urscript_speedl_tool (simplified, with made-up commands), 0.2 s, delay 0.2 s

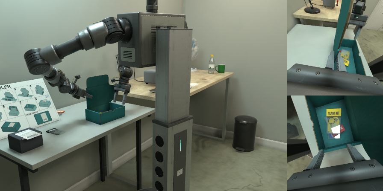R -171 473 1693, -23 94 -25, -74 0 67, 75. L -351 413 1607, 56 50 67, 73 8 -68, 7. Base. Camera 568, 0 25 97, 100 0 0

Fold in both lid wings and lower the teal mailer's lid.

right: speedl(in_tool([-0.125, 0.120, -0.178, 0.02, 0.61, 0.02]), a=5)
right: rq_move(224)
left: speedl(in_tool([0.000, 0.014, 0.002, 0.09, -0.03, 0.15]), a=5)
left: rq_move(239)
set_base([0.000, 0.000, 0.00])
